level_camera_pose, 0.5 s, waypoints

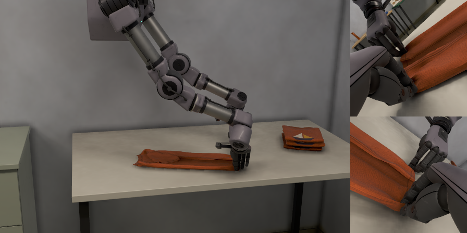R 252 712 1705, 3 98 17, 17 -17 97, 0, tips 15 40 125, 21 53 126, 5 53 126, -11 47 122, -28 48 109. L 262 713 1853, 0 98 -18, 0 18 98, 0, tips 12 -46 123, 20 -47 125, 5 -51 126, -11 -47 122, -28 -49 109. Base. Camera 730, 0 28 96, 100 -1 0
R563678676503598517517483597000t500500500i500500500m500500500r500500500l500500500 L565678713500598482500518598000t500500500i500500500m500500500r500500500l500500500 B500500500

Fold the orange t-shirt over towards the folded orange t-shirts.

R562675676506598520516480597000t504533483i499481491m500489494r499501500l500501500 L564675713504598479501521598000t507473486i498517492m500509496r499499500
